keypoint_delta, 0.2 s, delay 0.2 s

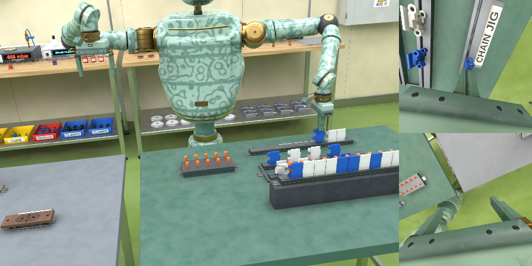R -405 351 1391, 0 100 0, -100 0 6, 110. L 471 651 1453, 1 100 1, -14 0 99, 3. Camera 1590, -2 41 91, 100 6 0

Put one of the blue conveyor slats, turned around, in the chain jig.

R500500500500500499500500500 L504515500502500496500500505
